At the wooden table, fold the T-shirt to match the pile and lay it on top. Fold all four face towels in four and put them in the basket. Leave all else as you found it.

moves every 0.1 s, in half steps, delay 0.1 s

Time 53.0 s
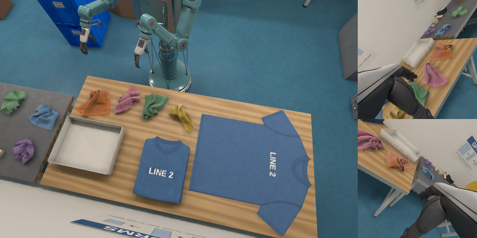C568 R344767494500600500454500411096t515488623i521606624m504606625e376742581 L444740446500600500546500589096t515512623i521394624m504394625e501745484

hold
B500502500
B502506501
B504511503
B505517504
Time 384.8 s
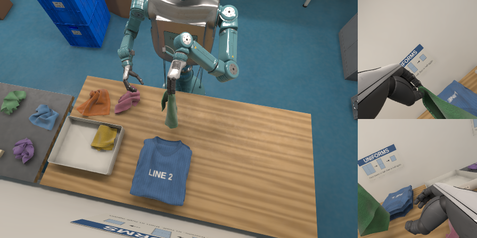C568 R439750404572541445441496420045t515517624i521576625m504576625e417754520 L493693363490585448517552583000t514456622i522443626m504452622e562706398

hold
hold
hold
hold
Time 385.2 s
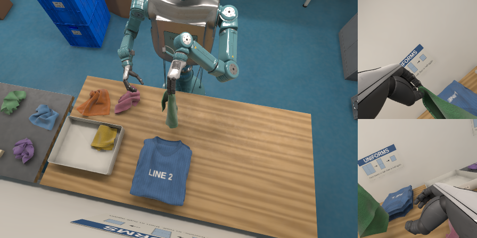C568 R439750404572541445441496420045t515517624i521576625m504576625e417754520 L493693363490585448517552583000t514456622i522443626m504452622e562706398

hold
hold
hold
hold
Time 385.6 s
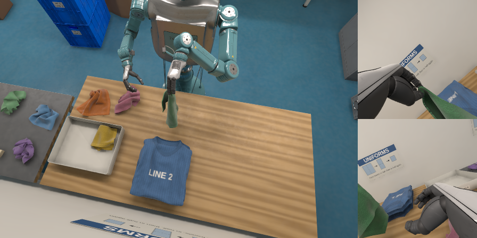C568 R439750404572541445441496420045t515517624i521576625m504576625e417754520 L493693363490585448517552583000t514456622i522443626m504452622e562706398

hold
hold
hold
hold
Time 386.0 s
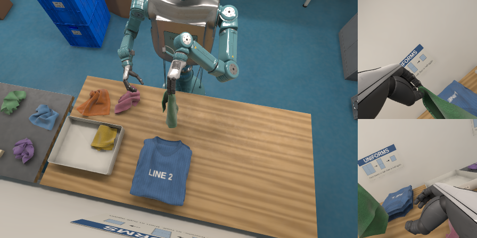C568 R439750404572541445441496420045t515517624i521576625m504576625e417754520 L493693363490585448517552583000t514456622i522443626m504452622e562706398

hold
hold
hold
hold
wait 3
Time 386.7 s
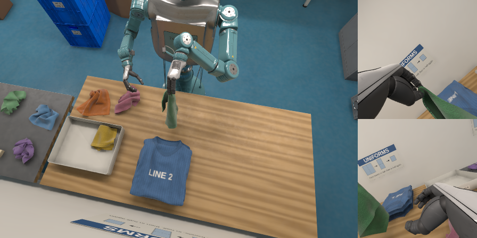C568 R439750404572541445441496420045t515517624i521576625m504576625e417754520 L493693363490585448517552583000t514456622i522443626m504452622e562706398

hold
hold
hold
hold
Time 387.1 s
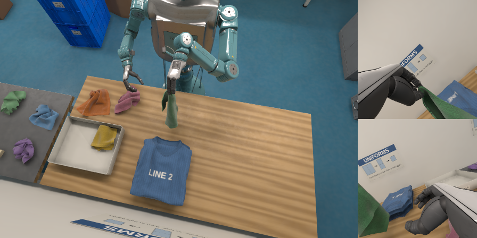C568 R439750404572541445441496420045t515517624i521576625m504576625e417754520 L493693363490585448517552583000t514456622i522443626m504452622e562706398

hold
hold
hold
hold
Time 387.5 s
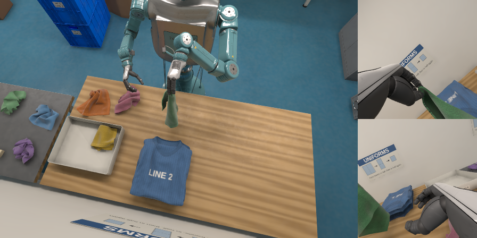C568 R439750404572541445441496420045t515517624i521576625m504576625e417754520 L493693363490585448517552583000t514456622i522443626m504452622e562706398

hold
R502500500500500498500 L500500500502506500500
R506498499 L500500502502512500500
R511498496497498496500 L502500502500520500500
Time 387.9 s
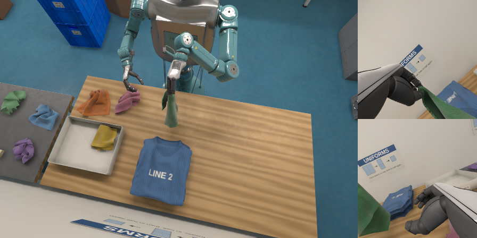C568 R439750404573540444441496420045t515517624i521576625m504576625e417754520 L493693363489586449519552583000t514456622i522443626m504452622e562706398

R513498493497498496500 L504500501500526500500
R513498493497500496500 L504500499500528502500
R513498493497500496500 L502498500500528502500e540508504
R513498493497498495500 L502500500500528500500
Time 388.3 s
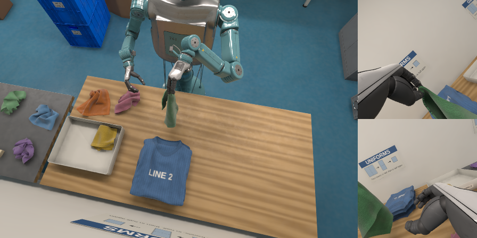C568 R442750402574537444441496419045t515517624i521576625m504576625e419756519 L493693363479585452534552578000t515456623i522442626m504452622e568709399

R513498493499498494500 L502500502500528500500
R513498495499498496500 L502500502500530500500
R513498495497498496500 L504500499500530502500
R515498493497500496500 L504500499500528500500
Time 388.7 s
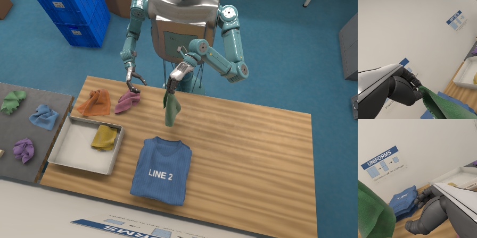C568 R445749401576534445442497418045t515517624i521576625m504576625e420757517 L493693364470585458550552569000t515456623i522442626m504452622e576710400

R515498493497500495500t500501500 L502500500500528500500
R513496493 L502500500500528500500
R513498493499498496500 L502500500500528502500
R513498493499498494500 L502500500500528502500
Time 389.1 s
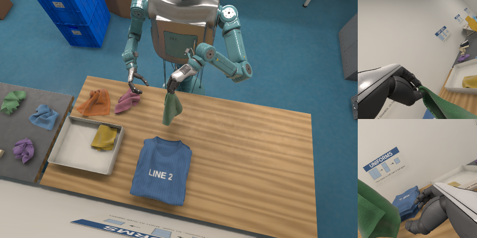C568 R448748400577531445442497418044t515517624i521576625m504576625e422758516 L493693364462585465563552558000t515456623i522442626m504452622e581712402

R513498493497498495500 L502500500500530500500
R513498495497498496500 L502500498500530500500
R513498495497498496500 L502500498502528500500
R513498493497500496500 L502500500502528500500
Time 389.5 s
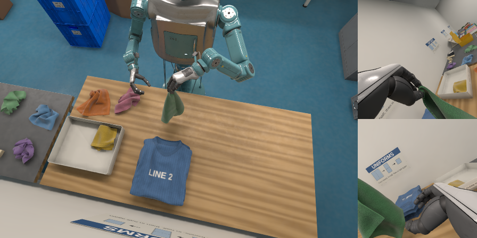C568 R451748399579527445444498417044t515518624i521576625m504576625e424759514 L493693364455585474574552543000t515456623i522442626m504452622e585712403

R513498493499500494500 L502498500500528500500
R513498493499498494500 L502500500500528502500
R515498493497498496500 L500500500500528502500
R515498495497498496500 L500500500500528500500
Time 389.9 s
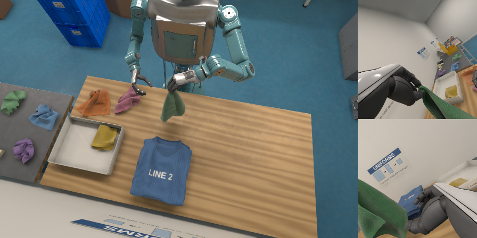C568 R454747397581523446444499417044t515518624i521576625m504576625e426760513 L493693364450585484581552527000t515456623i522442626m504452622e585712403

R513498495497500496500i500499500m500499500 L500498500500530500500
R513498493497500496500 L502500498500530500500
R513498493499498494500 L500500498500528500500
R513498493499498494500 L500500500500528500500
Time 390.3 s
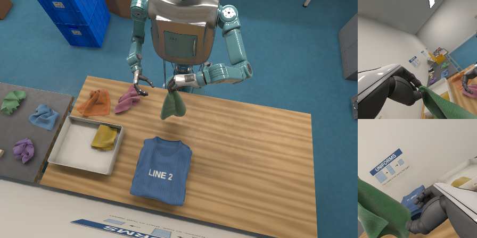C568 R457747396582520446445499417043t515518624i521576625m504576625e428761512 L493693364448585495585553509000t515456623i522442626m504452622e582711401

R513498493497498496500 L500500500500528500500
R513498493497498496500 L500500498500528500500
R513498495497500496500 L500500498500528500500
R513498495497500495500 L500500500500528498500
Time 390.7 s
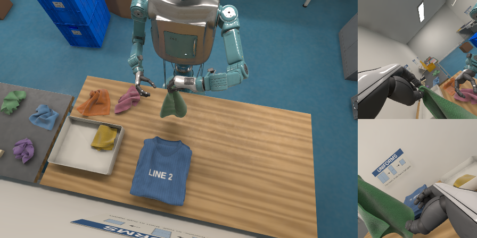C568 R460746395583517447446499416043t515518624i521575625m504576625e429761510 L493693365448585506584553491000t516456623i522442626m504452622e576708400

R515498493t500501500 L500500500500528498500
R513498493499498496500 L500500500500526500500
R511498496499498496500 L500500498500522500500
R507498496 L500500498500516500500
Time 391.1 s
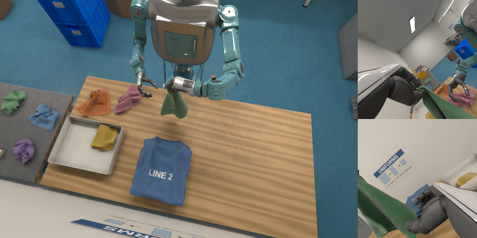C568 R463746393584513447446500416042t515518624i521575625m504576625e431762509 L493693365450585516581553475000t516456623i522442626m504452622e569704398

R505498497500500498500 L500498500500512498500
L500500500
hold
hold
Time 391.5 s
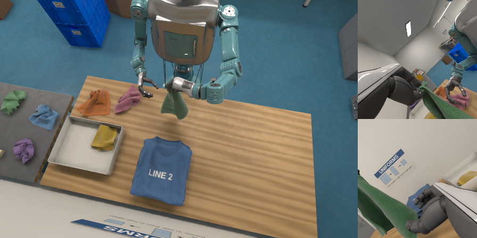C568 R464745393584512447447500415042t515518624i521575625m504576625e432762508 L493693365452585519579552469000t516456623i522442626m504452622e566700397

hold
hold
hold
hold
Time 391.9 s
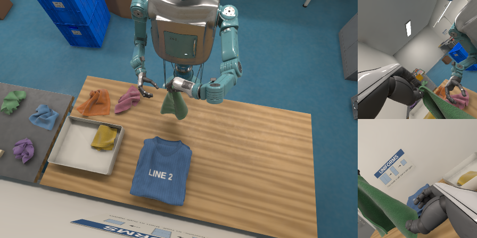C568 R464745393584512447447500416042t515518624i521575625m504576625e432762508 L493693365452585519580552469000t516456623i522442626m504452622e566700397

hold
hold
L500500500500500502500
hold
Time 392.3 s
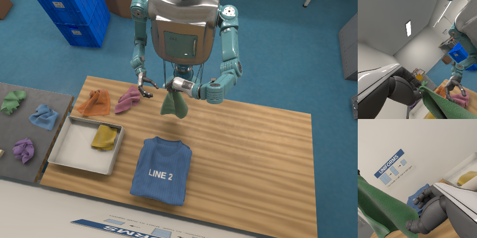C568 R464745393584512447447500416042t515518624i521575625m504576625e432762508 L493693365452585519580552469000t516456623i522442626m504452622e566700397

hold
hold
hold
hold
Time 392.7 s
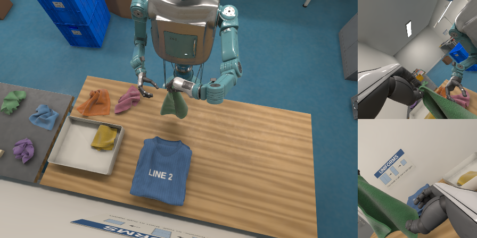C568 R464745393584512447447500416042t515518624i521575625m504576625e432762508 L493693365451585519579553469000t516456623i522442626m504452622e566701397

hold
hold
hold
hold
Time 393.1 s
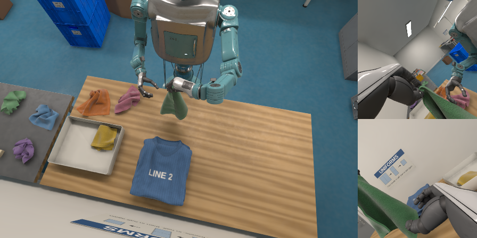C568 R464745393584512447447500416042t515518624i521575625m504576625e432762508 L493693365451585519579553469000t516456623i522442626m504452622e566701397

hold
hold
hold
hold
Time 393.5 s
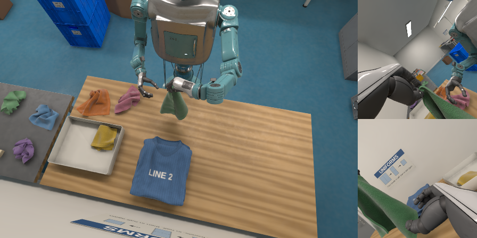C568 R464745393584512447447500416042t515518624i521575625m504576625e432762508 L493693365451585519579553469000t516456623i522442626m504452622e566701397

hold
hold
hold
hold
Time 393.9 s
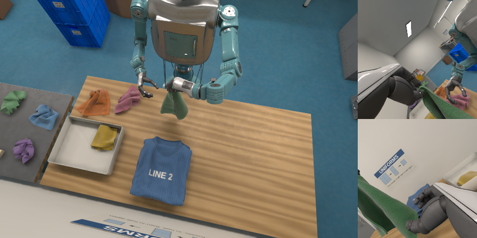C568 R464745393584512447447500416042t515518624i521575625m504576625e432762508 L493693365451585519579553469000t516456623i522442626m504452622e566701397

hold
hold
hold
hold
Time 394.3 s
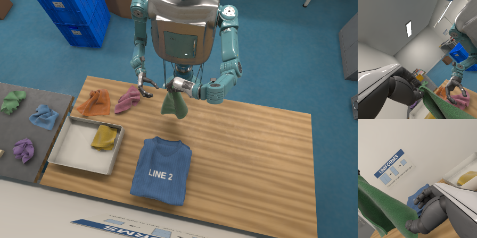C568 R464745393584512447447500416042t515518624i521575625m504576625e432762508 L493693365451585519579553469000t516456623i522442626m504452622e566701397

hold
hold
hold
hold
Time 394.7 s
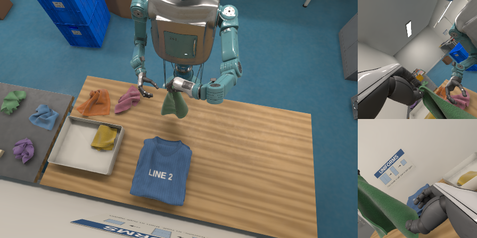C568 R464745393584512447447500416042t515518624i521575625m504576625e432762508 L493693365451585519579553469000t516456623i522442626m504452622e566701397

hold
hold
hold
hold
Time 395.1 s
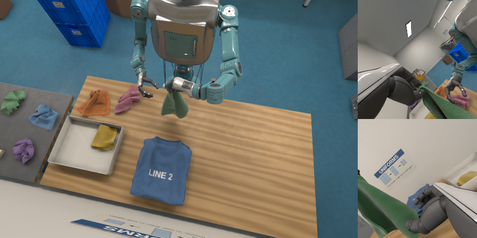C568 R464745393584512447447500416042t515518624i521575625m504576625e432762508 L493693365451585519579553469000t516456623i522442626m504452622e566701397

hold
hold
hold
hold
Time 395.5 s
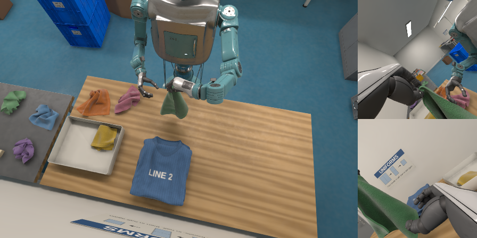C568 R464745393584512447447500416042t515518624i521575625m504576625e432762508 L493693365451585519579553469000t516456623i522442626m504452622e566701397

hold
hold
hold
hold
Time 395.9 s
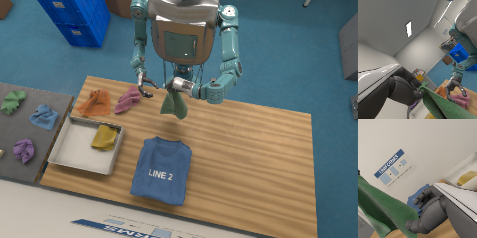C568 R464745393584512447447500416042t515518624i521575625m504576625e432762508 L493693365451585519579553469000t516456623i522442626m504452622e566701397

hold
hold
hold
R513498495
R531496490500500502500e520506486
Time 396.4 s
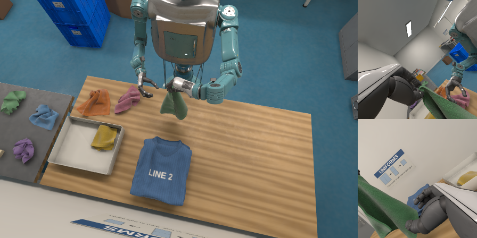C568 R464745393584512447446500416042t515518624i521575625m504576625e432762508 L493693365451585519579553469000t516456623i522442626m504452622e566701397

R548496484501500504500e522508477
R559494480503500505500e524508469
R561494478503500505500e526506466
R557494479503500505500e524504465
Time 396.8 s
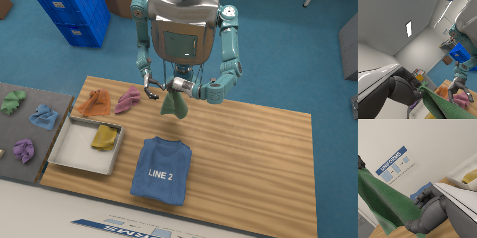C568 R474744389583515447446500416042t515518624i521575625m504576625e437764504 L493693365451585519579553469000t516456623i522442626m504452622e566701397

R553498481503500505500e520504467
R549498480503500504500e520504467
R545498481e517502470
R541502482e513500473
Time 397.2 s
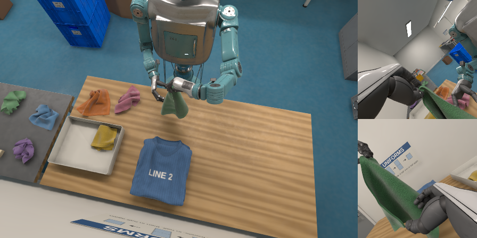C568 R485744385583519447446500416042t515518624i521575625m504576625e442765497 L493693365451585519579553469000t516456623i522442626m504452622e566701397

R537504482e509500474
R537504482e507498474
R533506483e508498476
R529504482
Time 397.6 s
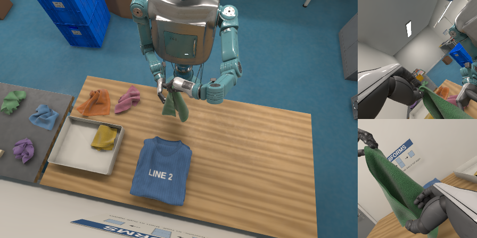C568 R494745381583519447446500416042t515518624i521575625m504576625e444765491 L493693365451585519579553469000t516456623i522442626m504452622e566701397

R526508485
R520506488500500502500
R515504491
R509504492
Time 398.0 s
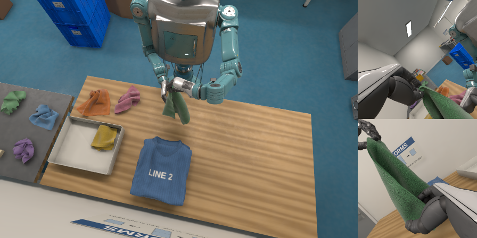C568 R499746378583519447446499416042t515518624i521575625m504576625e448765488 L493693365451585519579553469000t516456623i522442626m504452622e566701397

hold
hold
hold
hold
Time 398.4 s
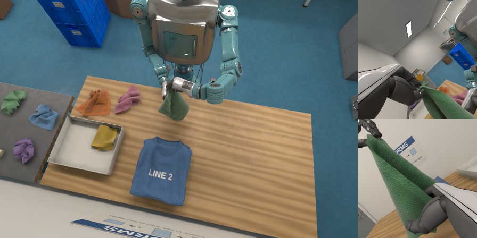C568 R499746377583519447446500416042t515518624i521575625m504576625e449764487 L493693365451585519579553469000t516456623i522442626m504452622e566701397

hold
hold
hold
hold
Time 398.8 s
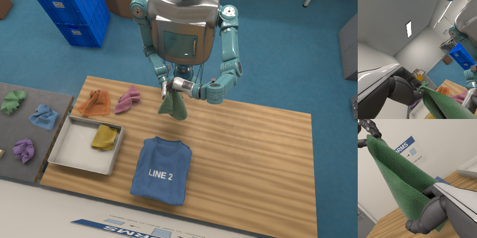C568 R499746377583519447446500416042t515518624i521575625m504576625e449764487 L493693365451585519579553469000t516456623i522442626m504452622e566701397

hold
hold
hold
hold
